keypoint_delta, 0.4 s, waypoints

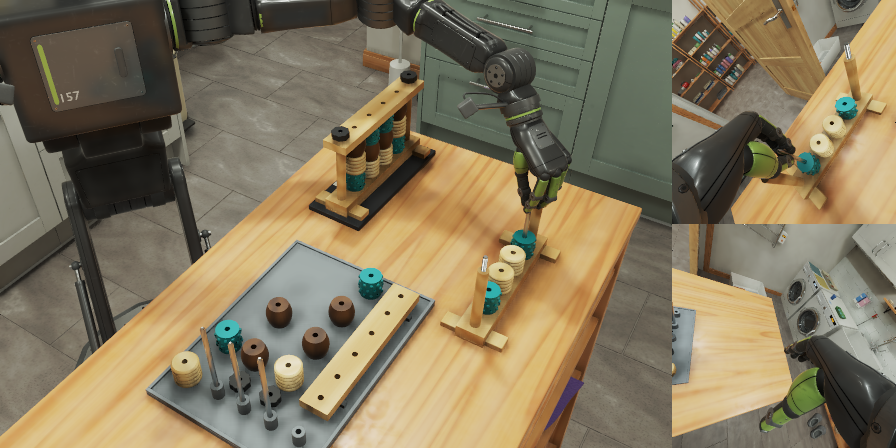R -440 597 610, 0 100 0, 34 0 -94, 96, tips 15 -12 123, 21 106 124, 4 106 125, -13 107 122, -28 104 102. L 311 797 955, 0 100 -3, -53 2 85, 0, tips 15 -40 125, 24 -53 126, 6 -50 125, -10 -41 62, -21 -39 57. Base. Camera 938, -1 66 75, 100 2 0

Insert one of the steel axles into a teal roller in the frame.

R500500500500500500500500500 L500505500501499501501499501t501496499i499503499m500501499r500500500l500500500
